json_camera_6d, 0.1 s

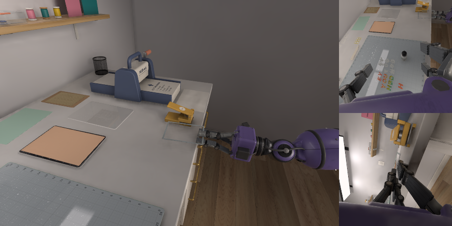R 115 77 652, -96 -17 22, -3 85 53, 0. L -208 152 153, -7 18 98, 99 -6 9, 128. Camera 433, 3 -85 -53
{"right": {"position": [0.115, 0.077, 0.652], "rotation": [0.279, -0.503, 0.818, -0.030, 0.847, 0.530], "gripper": 0.000}, "left": {"position": [-0.208, 0.152, 0.153], "rotation": [-0.077, -0.981, 0.176, 0.994, -0.063, 0.086], "gripper": 0.128}}

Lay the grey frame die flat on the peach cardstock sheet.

{"right": {"position": [0.115, 0.077, 0.652], "rotation": [0.280, -0.502, 0.818, -0.029, 0.848, 0.530], "gripper": 0.007}, "left": {"position": [-0.208, 0.152, 0.153], "rotation": [-0.077, -0.981, 0.176, 0.994, -0.063, 0.086], "gripper": 0.128}}
